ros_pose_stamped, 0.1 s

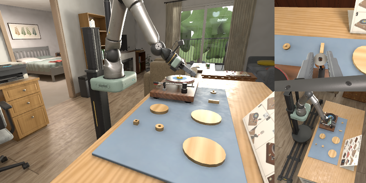R 598 -97 165, 81 14 -58, 18 -98 1, 25. Base. Camera 668 -895 343, -42 84 -33, 90 43 -4
pose: {position: {x: 0.5977, y: -0.0969, z: 0.1646}, orientation: {x: -0.884, y: -0.080, z: -0.459, w: 0.036}}
gripper: {position: 0.0249}
base: {forward: 0.0000, left: 0.0000, turn_left: 0.000}

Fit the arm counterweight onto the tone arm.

pose: {position: {x: 0.5984, y: -0.0957, z: 0.1616}, orientation: {x: -0.884, y: -0.081, z: -0.459, w: 0.036}}
gripper: {position: 0.0000}
